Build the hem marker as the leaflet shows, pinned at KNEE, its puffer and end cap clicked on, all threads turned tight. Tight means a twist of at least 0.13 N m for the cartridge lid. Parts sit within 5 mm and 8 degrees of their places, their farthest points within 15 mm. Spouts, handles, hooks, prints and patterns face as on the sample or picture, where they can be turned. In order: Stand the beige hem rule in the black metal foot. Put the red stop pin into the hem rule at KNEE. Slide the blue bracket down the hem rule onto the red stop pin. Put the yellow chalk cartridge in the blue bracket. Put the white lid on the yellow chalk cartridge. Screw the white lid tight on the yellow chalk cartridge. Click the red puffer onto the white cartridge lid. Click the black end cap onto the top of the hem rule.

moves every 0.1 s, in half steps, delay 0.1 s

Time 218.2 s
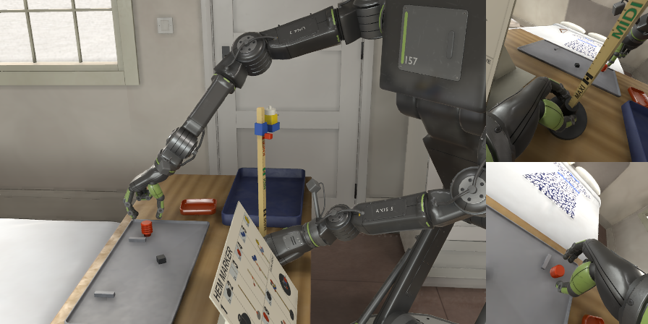C521 R431660585499600500401499517049t515514624i524578625m506579625r490540566l478539560e501565615 L508670552461562568587500550030t515477625i523433625m506431625r490457556l478458551e606612498

hold
hold
hold
R493508500
hold
hold
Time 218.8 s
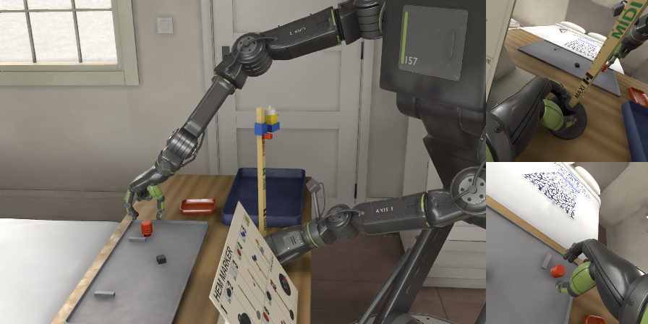C521 R431660585499600500401499517049t515514624i524578625m506579625r490540566l478539560e501566615 L508670552461562568587500550030t515477625i523433625m506431625r490457556l478458551e606612498

hold
hold
R490512499
R487518498t500505500i500495500m500495500
R489528497501500497500
R488536500t500505500m500495500
